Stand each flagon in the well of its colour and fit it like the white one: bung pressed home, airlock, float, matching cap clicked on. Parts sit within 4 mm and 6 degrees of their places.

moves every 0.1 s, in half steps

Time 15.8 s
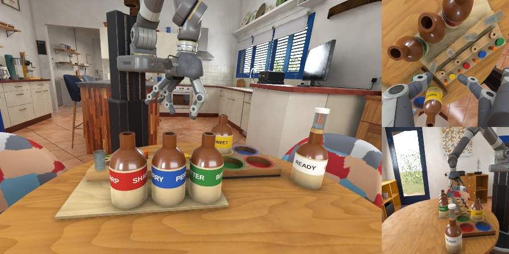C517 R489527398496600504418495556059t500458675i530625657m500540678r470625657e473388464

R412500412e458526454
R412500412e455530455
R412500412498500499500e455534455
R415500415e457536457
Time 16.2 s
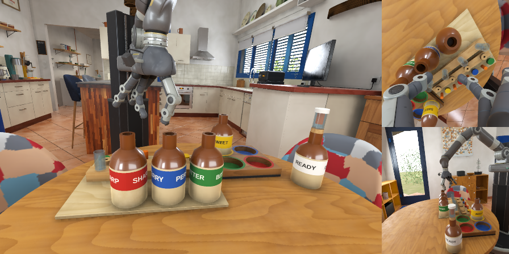C517 R469527378496600503418495556059t500458675i530625657m500540678r470625657e463395453

R422500421e458538460
R439500439
R459500458
R479498479
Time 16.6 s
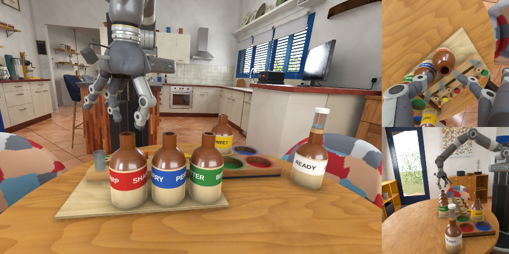C517 R457527366497600503418495556059t500458675i530625657m500540678r470625657e455402446

hold
hold
hold
hold
hold
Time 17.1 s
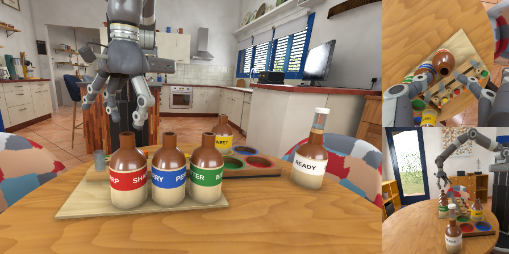C517 R457527366496600503418495556059t500458675i530625657m500540678r470625657e455403446

hold
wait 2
R502502499
hold
hold
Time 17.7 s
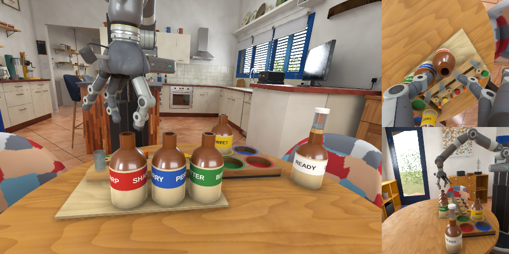C517 R457527366496600503418495557059t500458675i530625657m500540678r470625657e455403446

hold
R500528500t500504501m500496500
R500558500m500495500
R502562501t500504500m500495500
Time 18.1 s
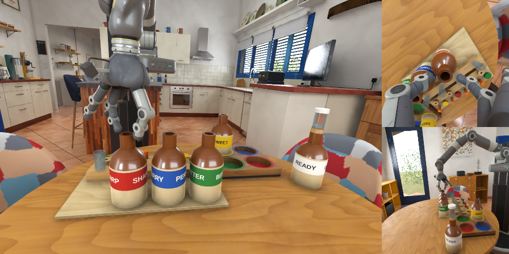C517 R457535366496600503418495556053t500461676i530625657m500536678r470625657e456407444

R502546501t500505500m500495500
R499528502t500505500m500495500
R500516500t500505500m500495500
Rt500505500m500495500
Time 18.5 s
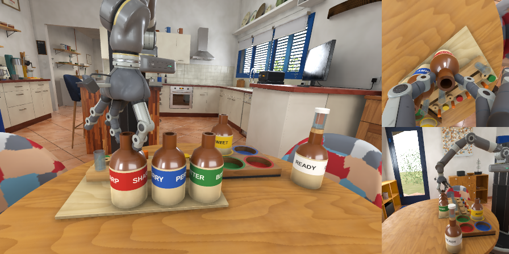C517 R457541366496600503418495556042t500466676i530625657m500531678r470625657e456411442

Rt500505500m500495500
Rt500505500m500495500
Rt500505500m500500499
Rt500505500m500500499
Rt500507498i500499501m500486496r500499501
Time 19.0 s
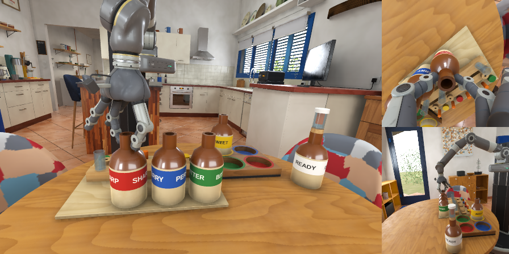C517 R457541366496600503418495556035t500472676i530625657m500530678r470625657e456411442

Rt500522491i500494505m500461484r500494505
Rt500536482i500493506m500443467r500493506
Rt500540479i500492506m500440461r500492506
Rt500540479i500492506m500440461r500492506
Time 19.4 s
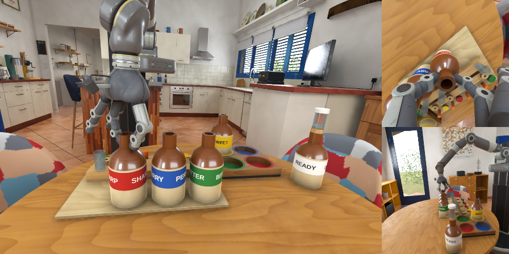C517 R457541366496600503418495556030t500474675i530617663m500527677r470617663e456411442

Rt500539479i500492506r500492506
Ri500492505r500492505
R504494501i500492505r500492505
R504488501i500492505r500492505
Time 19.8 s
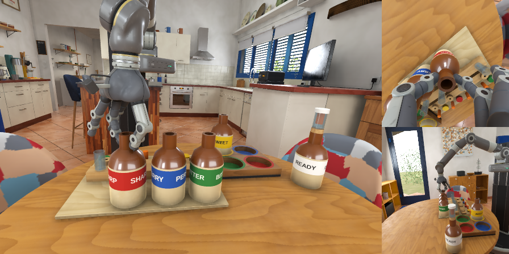C517 R457541366496600503418495556030t500474675i530607670m500527677r470607670e456411442

R502478501i500492505r500492505
R502462501i500492505r500492505
R500440500
R498422499
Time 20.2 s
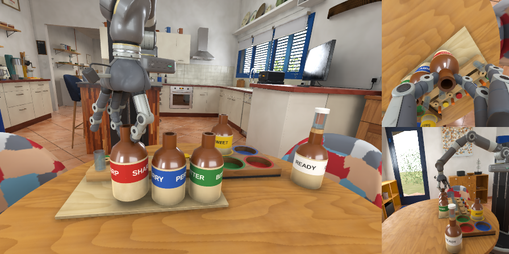C517 R458534366496600503418495556030t500474675i530599675m500526678r470599675e456408443

R498398499e490448524
R500388500e489444530
R501380503
R505378506
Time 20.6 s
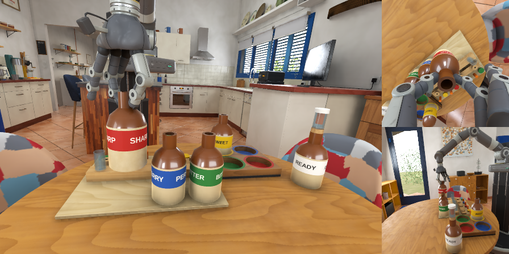C517 R458511366496600503418496557030t500474675i530598676m500526678r470598676e455396450

R508378509
R514380515
R522388524
R532396533
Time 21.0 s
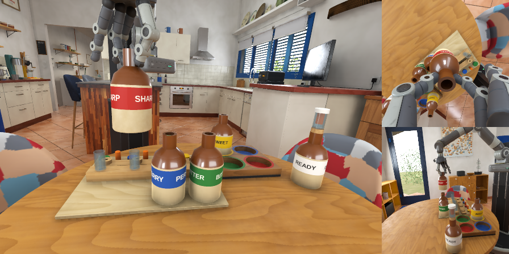C517 R461488369496600502418496557030t500474675i530598676m500526678r470598676e455385459

R545414543
R556430551e509460547
R568450559e511464547
R575466563
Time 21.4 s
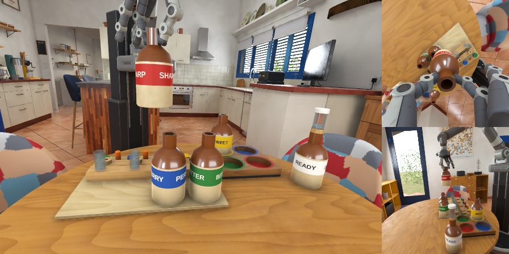C517 R475476381496600503418496557030t500474675i530598676m500526678r470598676e458376470

R582486565
R587500564
R592516562
R592526554
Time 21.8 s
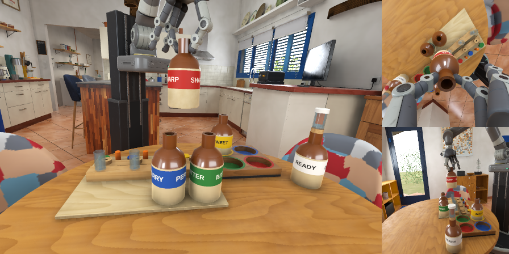C517 R495480395496600503418495557030t500474675i530598676m500526678r470598676e464372478

R594534548
R593540543
R591546538
R592548533e543528490
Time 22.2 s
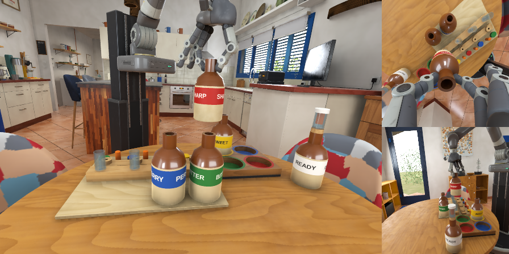C517 R516492404496600503418495557030t500474675i530598676m500526678r470598676e474376479

R593550531e546534487
R592554528e552540489
R592554528e555544492
R592554526e555550492
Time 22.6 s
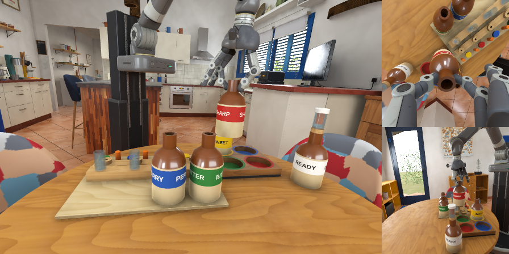C517 R537506410496600503418494557029t500474675i530598676m500526678r470598676e486386476

R591554524e554554494
R589554525e554556496
R583548523e549556496
R575542521
